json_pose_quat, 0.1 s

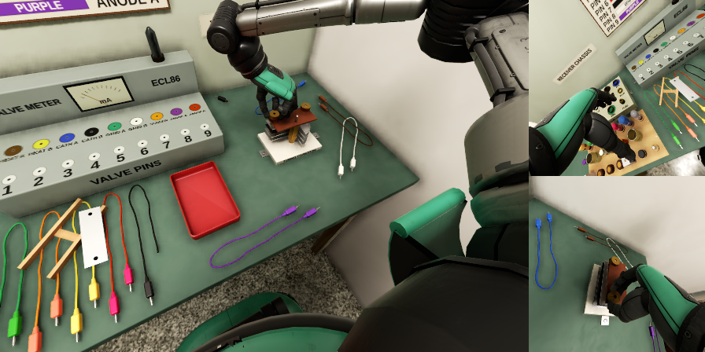R 507 -285 904, 1 0 -100, -33 -94 0, 18, tips 16 30 124, 23 64 125, 6 64 125, -9 40 61, -21 40 55. L 320 378 1071, 0 0 -100, -100 0 0, 96, tips 15 12 123, 21 -106 124, 4 -106 125, -13 -107 122, -28 -104 102. Base. Head -28 47. Camera 135 -37 1259, 49 -32 -81, -46 -89 7
{"right": {"position": [0.507, -0.285, 0.904], "rotation": [0.001, 0.986, -0.169, 0.004], "gripper": 0.018, "thumb": [0.016, 0.030, 0.124], "index": [0.023, 0.064, 0.125], "middle": [0.006, 0.064, 0.125], "ring": [-0.009, 0.040, 0.061], "little": [-0.021, 0.040, 0.055]}, "left": {"position": [0.320, 0.378, 1.071], "rotation": [0.001, 0.707, -0.707, 0.000], "gripper": 0.096, "thumb": [0.015, 0.012, 0.123], "index": [0.021, -0.106, 0.124], "middle": [0.004, -0.106, 0.125], "ring": [-0.013, -0.107, 0.122], "little": [-0.028, -0.104, 0.102]}, "base": [0.000, 0.000, 0.000], "head": [-0.481, 0.820]}

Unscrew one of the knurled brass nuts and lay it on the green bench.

{"right": {"position": [0.507, -0.285, 0.905], "rotation": [-0.001, 0.997, 0.072, 0.004], "gripper": 0.003, "thumb": [0.016, 0.042, 0.121], "index": [0.022, 0.057, 0.123], "middle": [0.006, 0.058, 0.123], "ring": [-0.009, 0.040, 0.058], "little": [-0.021, 0.040, 0.053]}}
